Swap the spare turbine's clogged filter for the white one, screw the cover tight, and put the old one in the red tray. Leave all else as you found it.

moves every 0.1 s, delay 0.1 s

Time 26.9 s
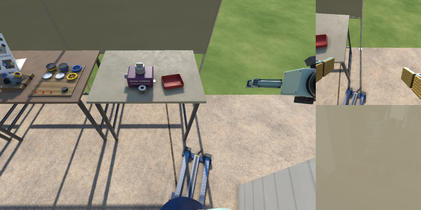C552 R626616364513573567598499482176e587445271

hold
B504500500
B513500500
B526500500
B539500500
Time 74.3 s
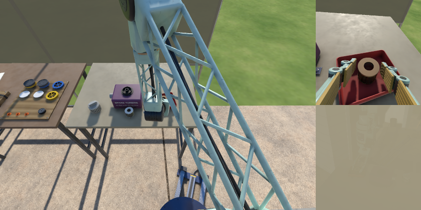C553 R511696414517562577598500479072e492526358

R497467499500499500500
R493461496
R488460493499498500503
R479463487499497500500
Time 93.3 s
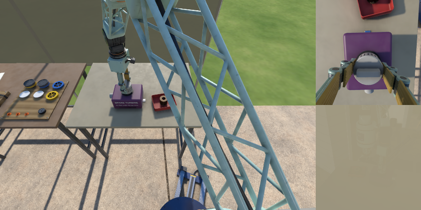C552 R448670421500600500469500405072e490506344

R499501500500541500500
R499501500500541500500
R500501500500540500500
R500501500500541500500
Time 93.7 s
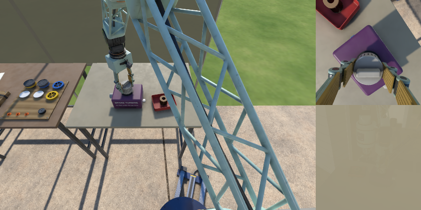C552 R448670421500600500424500435072e490506344

R500501500500541500500
R500501500500541500500
R500501500500541500500
R500501500500541500500
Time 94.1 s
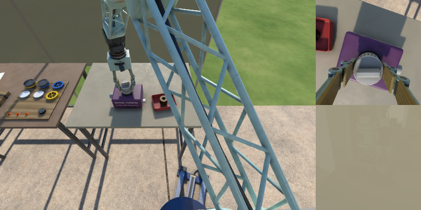C552 R448670421500600500400500490072e490506344

R500501500500541500500
R500501500500541500500
R500501500500541500500
R500501500500541500500
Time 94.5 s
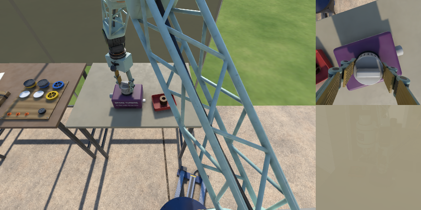C552 R448670421500600500413500550072e490506344

R500501500500541500500
R500501500500541500500
R500501500500541500500
R500501500500541500500
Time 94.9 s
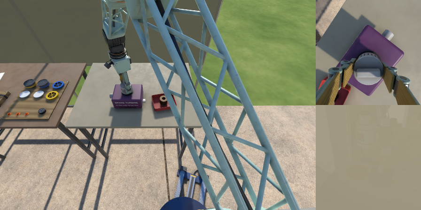C552 R448670421500600500458500591072e490506344

R500501500500541500500
R500501500500541500500
R500501500500541500500
R500501500500541500500
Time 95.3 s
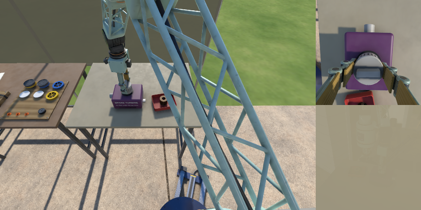C552 R448670421500600500526500596072e489506344

R500501500500541500500
R500501500500536500511
R500501500500523500500
R500501500500509500500
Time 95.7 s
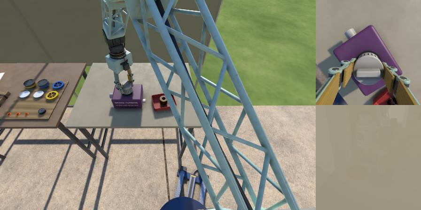C552 R448670421500600500570500571073e489506344

R500500500500500500500
R500500500500492500500
R500500500500477500500
R500500500500464500500
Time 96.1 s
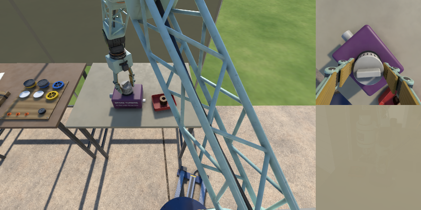C552 R448671421500600500573500568083e489507344

R500500500500459500500
R500500500500458500500
R500500500500459500500
R500500500500459500500
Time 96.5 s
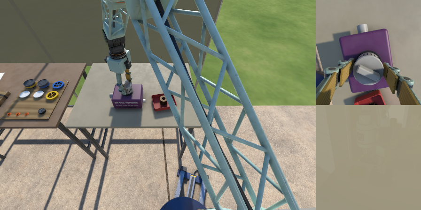C552 R448671421500600500516500599083e489507344

R500500500500459500500
R500500500500459500500
R500500500500459500500
R500500500500459500500
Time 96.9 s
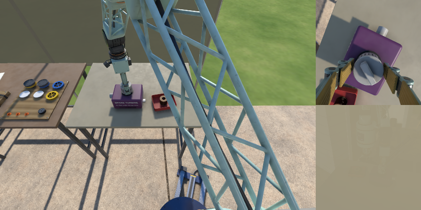C552 R448671421500600500463500593083e489507344

R500500500500459500500
R500500500500459500500
R500500500500459500500
R500500500500459500500
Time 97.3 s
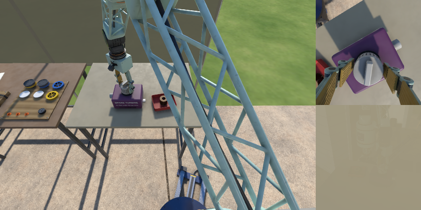C552 R448671421500600500416500554083e489506344

R500500500500459500500
R500500500500459500500
R500500500500460499500
R500500500500460499500
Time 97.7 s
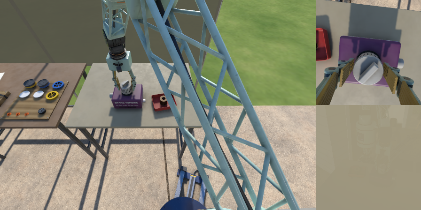C552 R448671421500600500400500495083e490506344

R500500500500459500500
R500500500500459500500
R500500500500459500500
R500500500500459500500
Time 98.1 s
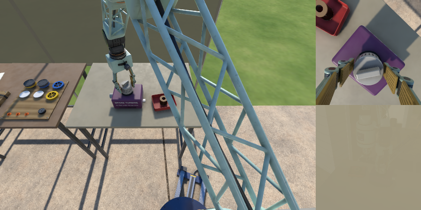C552 R448671421500600500421500439083e489506344

R500500500500459500500
R500500500500459500500
R500500500500459500500
R500500500500459500500
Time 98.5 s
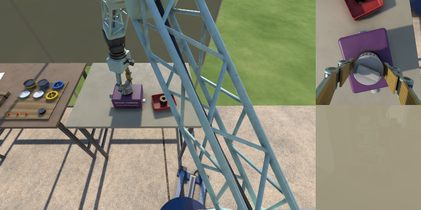C552 R448671421500600500472500404083e489506344

R500500500500459500500
R500500500500459500500
R500500500500459500500
R500500500500459500500
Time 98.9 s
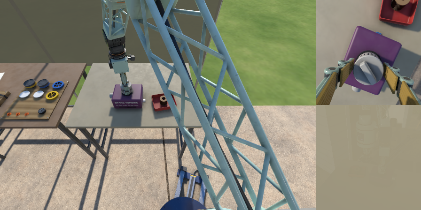C552 R448671421500600500532500405083e490506344

R500500500500460500500
R500500500500460500500
R500500500500459500500
R500500500500459500500
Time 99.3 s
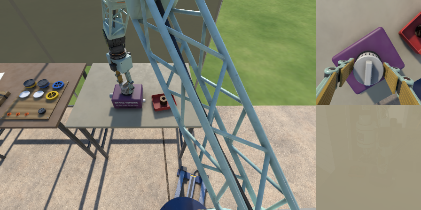C552 R448671421500600500581500441083e490506344

R500500500500459500500
R500500500500459500500
R500500500500459500500
R500500500500467500484
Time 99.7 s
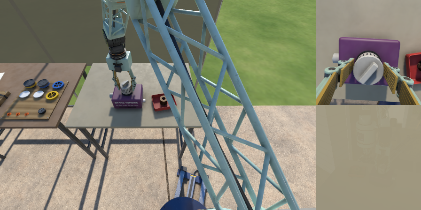C552 R448671421500600500600500507083e489507344

R500500500500483500500
hold
hold
hold
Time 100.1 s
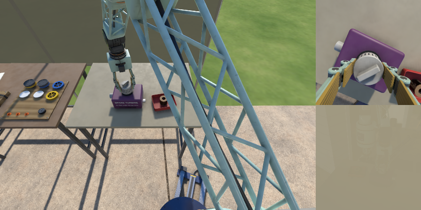C552 R448671421500600500595500530073e489507344

hold
R500500500500500500491
hold
hold
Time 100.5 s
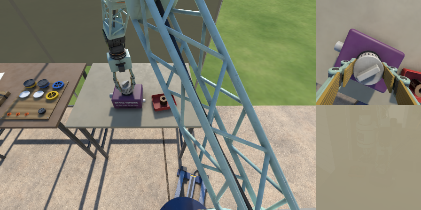C552 R448671421500600500595500530072e489507344

R500500500500517500500
R500500500500535500500
R500500500500541500500
R500500500500541500500
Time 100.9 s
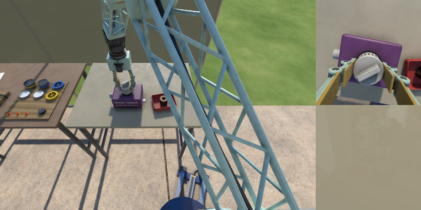C552 R448671421500600500600500497072e489507344

R500500500500541500500
R500500500500541500500
R500500500500541500500
R500500500500541500500
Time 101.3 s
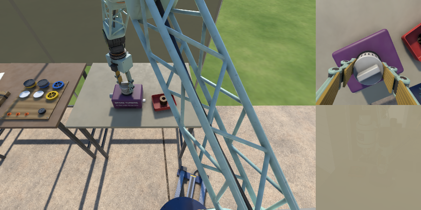C552 R448671421500600500580500440072e489507344

R500500500500541500500
R500500500500541500500
R500500500500541500500
R500500500500541500500
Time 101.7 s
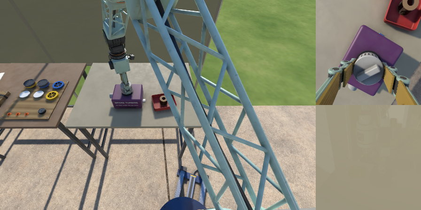C552 R448671421500600500530500405072e489507344

R500500500500541500500
R500500500500541500500
R500500500500541500500
R500500500500541500500
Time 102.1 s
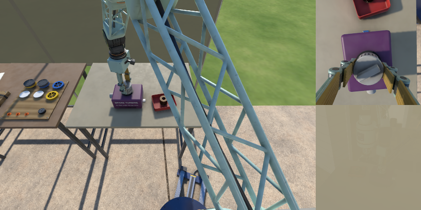C552 R448671421500600500462500408072e489507344

R500500500500541500500
R500500500500541500500
R500500500500541500500
R500500500500541500500
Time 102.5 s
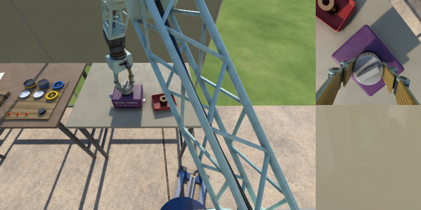C552 R448671421500600500420500440072e489507344

R500500500500541500500
R500500500500541500500
R500500500500541500500
R500500500500541500500
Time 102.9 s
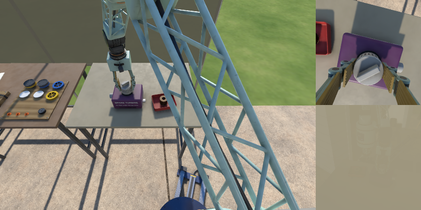C552 R448671421500600500400500498072e489507344

R500500500500541500500
R500500500500541500500
R500500500500541500500
R500500500500541500500
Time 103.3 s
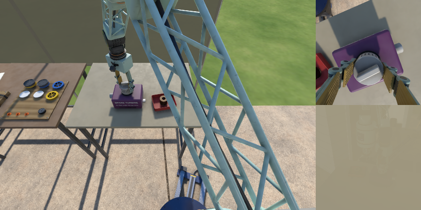C552 R448671421500600500417500556072e489507344

R500500500500541500500
R500500500500541500500
R500500500500541500500
R500500500500541500500
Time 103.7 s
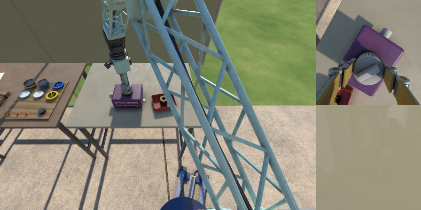C552 R448671421500600500473500596072e489507344

R500500500500541500500
R500500500500541500500
R500500500500541500500
R500500500500542500500
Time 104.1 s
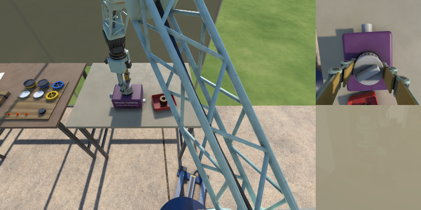C552 R448671421500600500526500596072e489507344

R500500500500541500500
R500500500500536500512
R500500500500523500500
R500500500500510500500
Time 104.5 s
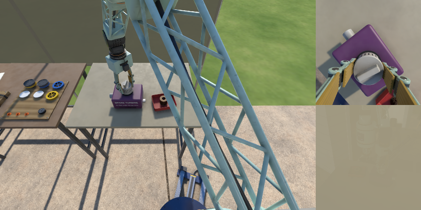C552 R448671421500600500574500568078e489507344

R500500500500500500500
R500500500500491500500
R500500500500477500500
R500500500500465500500
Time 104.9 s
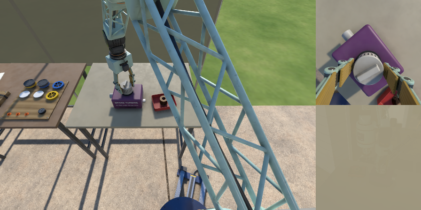C552 R448671421500600500570500571084e489507344

R500500500500459500500
R500500500500458500500
R500500500500459500500
R500500500500459500500
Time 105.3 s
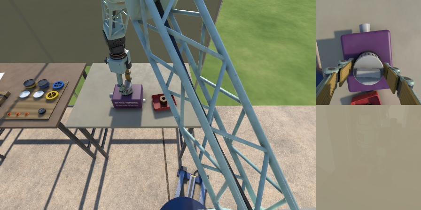C552 R448671421500600500517500599084e489507344

R500500500500459500500
R500500500500459500500
R500500500500459500500
R500500500500459500500
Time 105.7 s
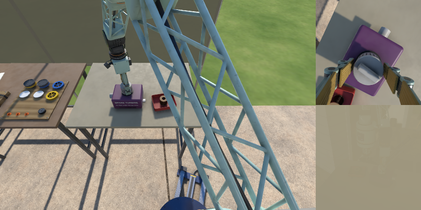C552 R448671421500600500457500590084e489507344

R500500500500459500500
R500500500500459500500
R500500500500459500500
R500500500500459500500
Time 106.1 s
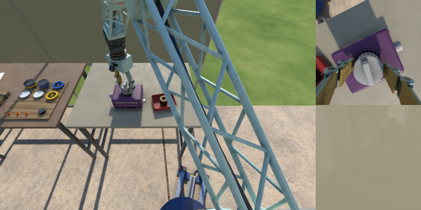C552 R448671421500600500412500548084e489507344

R500500500500459500500
R500500500500459499500
R500500500500459499500
R499500500500459500500
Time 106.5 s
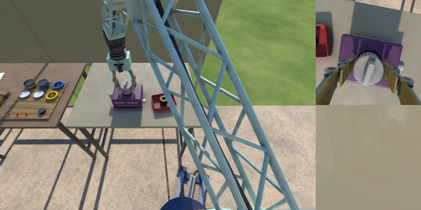C552 R448671421500600500401500488084e489507344

R500500500500459500500
R500500500500459500500
R500500500500460500500
R500500500500460500500
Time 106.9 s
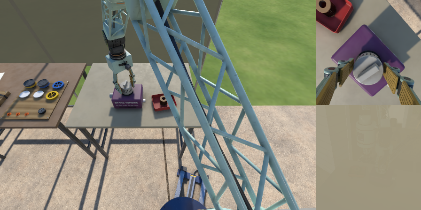C552 R448671421500600500426500433084e489507344

R500500500500459500500
R500500500500459500500
R500500500500459500500
R500500500500459500500
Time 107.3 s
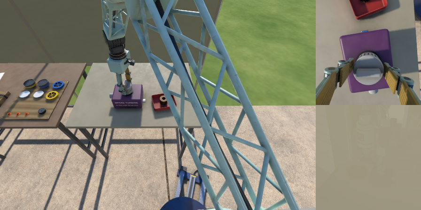C552 R448671421500600500478500402084e489507344

R500500500500459500500
R500500500500459500500
R500500500500459500500
R500500500500459500500
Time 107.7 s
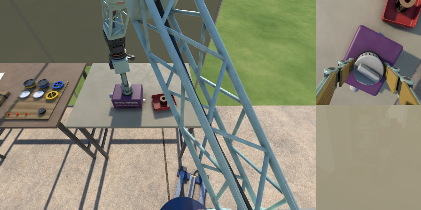C552 R448671421500600500546500411084e489507344

R500500500500459500500
R500500500500459500500
R500500500500459500500
R500500500500459500500
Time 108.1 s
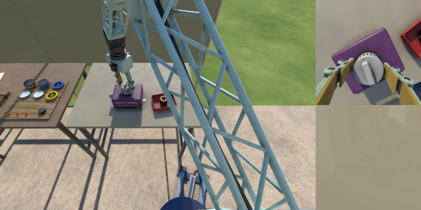C552 R448671421500600500585500448084e489507344

R500500500500459500500
R500500500500459500500
R500500500500460500500
R500500500500467500483
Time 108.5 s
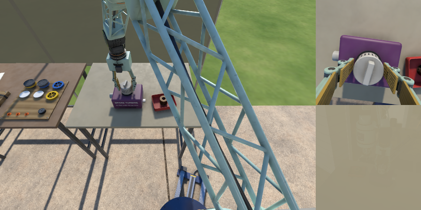C552 R448671421500600500600500507084e489507344

R500500500500483500500
hold
hold
hold
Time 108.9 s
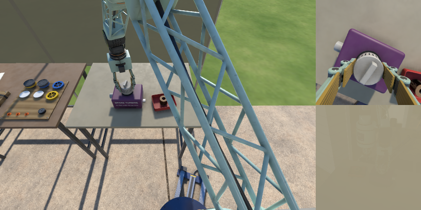C552 R448671421500600500596500529073e489507344

hold
R500500500500500500500
R500500500500500500490
hold
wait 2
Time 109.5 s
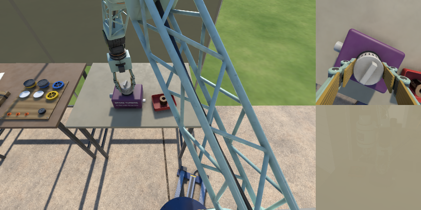C552 R448671421500600500596500529072e489507344

hold
R500500500500517500500
R500500500500534500500
R500500500500541500500
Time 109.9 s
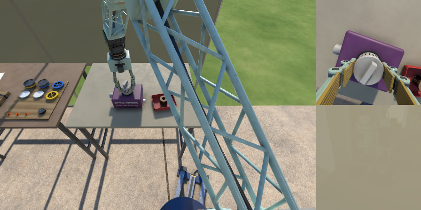C552 R448671421500600500599500512072e489507344

R500500500500541500500
R500500500500541500500
R500500500500541500500
R500500500500541500500
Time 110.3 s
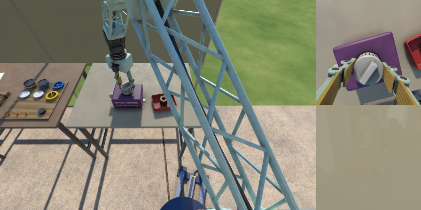C552 R448672421500600500588500452072e489507344

R500500500500541500500
R500500500500541500500
R500500500500541500500
R500500500500541500500
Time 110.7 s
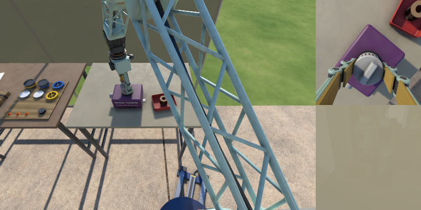C552 R448672421500600500544500410072e489507344

R500500500500541500500
R500500500500541500500
R500500500500541500500
R500500500500541500500
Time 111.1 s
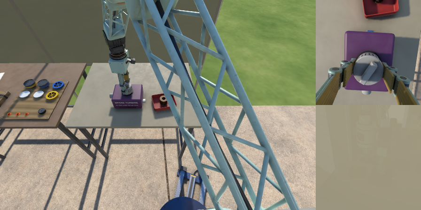C552 R448672421500600500476500403072e489507344

R500500500500541500500
R500500500500541500500
R500500500500541500500
R500500500500541500500
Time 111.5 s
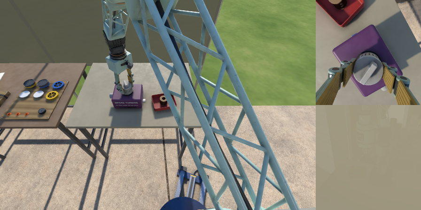C552 R448672421500600500430500429072e489507344

R500500500500541500500
R500500500500541500500
R500500500500541500500
R500500500500541500500
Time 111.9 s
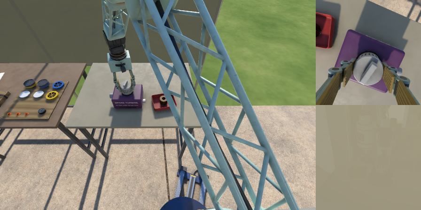C552 R448672421500600500400500490072e489507344

R500500500500541500500
R500500500500541500500
R500500500500541500500
R500500500500541500500
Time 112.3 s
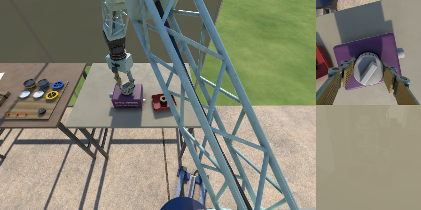C552 R448672421500600500413500550072e489507344

R500500500500541500500
R500500500500541500500
R500500500500541500500
R500500500500541500500
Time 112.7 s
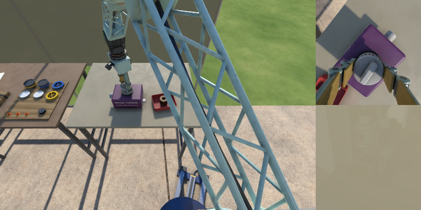C552 R448672421500600500458500591072e489507344

R500500500500541500500
R500500500500541500500
R500500500500541500500
R500500500500541500500
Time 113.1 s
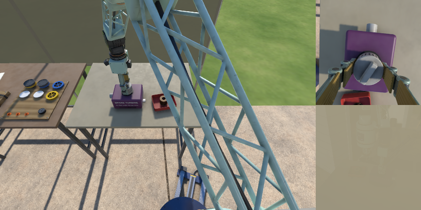C552 R448672421500600500511500599072e489507344

R500500500500541500500
R500500500500541500500
R500500500500536500511
R500500500500523500500
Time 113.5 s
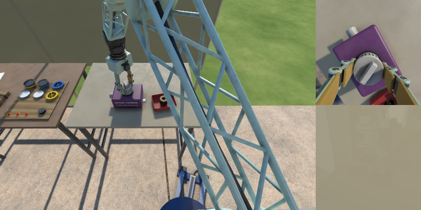C552 R448672421500600500566500575072e489507344

R500500500500509500500
R500500500500500500500
R500500500500492500500
R500500500500477500500
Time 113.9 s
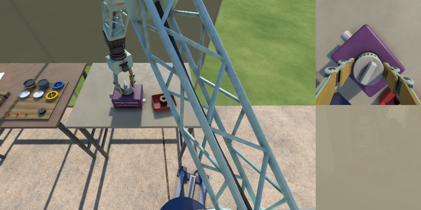C552 R448672421500600500575500566084e489507345

R500500500500465500500
R500500500500460500500
R500500500500460500500
R500500500500460500500
